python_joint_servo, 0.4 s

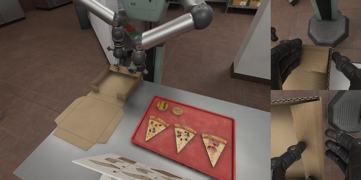R joints 99 14 -124 125 -60 -15 18, 356 -65 933, 7 0 -100, -100 2 -7, 36, tips 0 -28 145, 23 26 146, 0 26 147, -23 26 147. L joints 84 29 -110 98 -65 28 66, 365 76 939, -53 -26 -81, -3 96 -28, 56, tips 0 39 145, 23 -34 147, 0 -34 146, -23 -38 146. Torso joints 842. Base. Camera 1130 417 1526, -67 -32 -67, -41 91 -3
right.servo_j([1.722, 0.237, -2.163, 2.187, -1.044, -0.254, 0.307])
right.gripper.move(0.036)
right.move_thumb(0.000, -0.028, 0.145)
right.move_index(0.023, 0.026, 0.146)
right.move_middle(0.000, 0.026, 0.147)
right.move_ring(-0.023, 0.026, 0.147)
left.servo_j([1.468, 0.509, -1.921, 1.718, -1.133, 0.480, 1.157])
left.gripper.move(0.056)
left.move_thumb(0.000, 0.039, 0.145)
left.move_index(0.023, -0.034, 0.147)
left.move_middle(0.000, -0.034, 0.146)
left.move_ring(-0.023, -0.038, 0.146)
torso.move(0.842)
base.move(0.000, 0.000, 0.000)

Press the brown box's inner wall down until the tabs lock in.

right.servo_j([1.693, 0.284, -2.154, 1.995, -0.998, 0.091, 0.094])
right.gripper.move(0.025)
right.move_thumb(0.000, -0.021, 0.143)
right.move_index(0.023, 0.023, 0.145)
right.move_middle(0.000, 0.022, 0.146)
right.move_ring(-0.023, 0.022, 0.146)
left.servo_j([1.470, 0.508, -1.922, 1.718, -1.136, 0.482, 1.160])
left.gripper.move(0.062)
left.move_thumb(0.000, 0.041, 0.145)
left.move_index(0.023, -0.039, 0.147)
left.move_middle(0.000, -0.039, 0.146)
left.move_ring(-0.023, -0.040, 0.146)
torso.move(0.841)
